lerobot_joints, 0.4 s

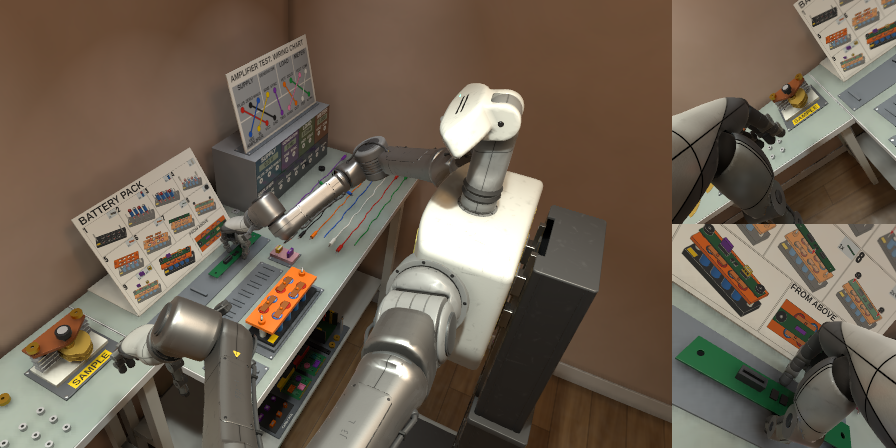R joints 58 40 -83 93 25 -62 88, 712 -130 17, 3 0 -100, 100 -5 3, 24, tips 14 21 134, 16 76 136, 7 47 80, -11 43 71. L joints -15 97 6 144 53 -58 64, 464 401 247, 0 0 -100, -100 0 0, 104, tips 9 10 133, 25 -112 135, 7 -113 135, -11 -113 131. Torso joints 754. Base. Camera -19 739 1013, 33 -71 -62, -89 -46 5
{"right_j1.pos": 58.1, "right_j2.pos": 40.3, "right_j3.pos": -82.6, "right_j4.pos": 92.9, "right_j5.pos": 25.2, "right_j6.pos": -62.1, "right_j7.pos": 88.0, "right_grip.pos": 23, "right_thumb_x.pos": 13.8, "right_thumb_y.pos": 21.3, "right_thumb_z.pos": 134.1, "right_index_x.pos": 16.2, "right_index_y.pos": 75.9, "right_index_z.pos": 135.8, "right_middle_x.pos": 7.0, "right_middle_y.pos": 46.9, "right_middle_z.pos": 79.9, "right_ring_x.pos": -10.5, "right_ring_y.pos": 43.3, "right_ring_z.pos": 71.0, "left_j1.pos": -15.4, "left_j2.pos": 97.4, "left_j3.pos": 5.6, "left_j4.pos": 144.2, "left_j5.pos": 53.2, "left_j6.pos": -57.9, "left_j7.pos": 64.3, "left_grip.pos": 100, "left_thumb_x.pos": 8.8, "left_thumb_y.pos": 9.9, "left_thumb_z.pos": 133.1, "left_index_x.pos": 24.9, "left_index_y.pos": -112.5, "left_index_z.pos": 134.8, "left_middle_x.pos": 6.5, "left_middle_y.pos": -112.6, "left_middle_z.pos": 135.3, "left_ring_x.pos": -11.4, "left_ring_y.pos": -113.3, "left_ring_z.pos": 131.3, "t1.pos": 754.1, "forward.pos": 0.0, "left.pos": 0.0, "turn_left.pos": 0.0}

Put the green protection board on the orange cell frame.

{"right_j1.pos": 57.8, "right_j2.pos": 40.2, "right_j3.pos": -82.7, "right_j4.pos": 92.5, "right_j5.pos": 24.8, "right_j6.pos": -61.9, "right_j7.pos": 88.2, "right_grip.pos": 4, "right_thumb_x.pos": 14.8, "right_thumb_y.pos": 27.8, "right_thumb_z.pos": 134.4, "right_index_x.pos": 16.4, "right_index_y.pos": 67.1, "right_index_z.pos": 135.4, "right_middle_x.pos": 6.5, "right_middle_y.pos": 47.0, "right_middle_z.pos": 80.1, "right_ring_x.pos": -10.5, "right_ring_y.pos": 43.4, "right_ring_z.pos": 71.5, "left_j1.pos": -15.1, "left_j2.pos": 97.6, "left_j3.pos": 5.3, "left_j4.pos": 144.1, "left_j5.pos": 53.2, "left_j6.pos": -57.7, "left_j7.pos": 64.4, "left_grip.pos": 100, "left_thumb_x.pos": 8.8, "left_thumb_y.pos": 9.9, "left_thumb_z.pos": 133.1, "left_index_x.pos": 24.9, "left_index_y.pos": -112.5, "left_index_z.pos": 134.8, "left_middle_x.pos": 6.5, "left_middle_y.pos": -112.6, "left_middle_z.pos": 135.3, "left_ring_x.pos": -11.4, "left_ring_y.pos": -113.3, "left_ring_z.pos": 131.3, "t1.pos": 753.8, "forward.pos": -0.1, "left.pos": 0.1, "turn_left.pos": 0.0}
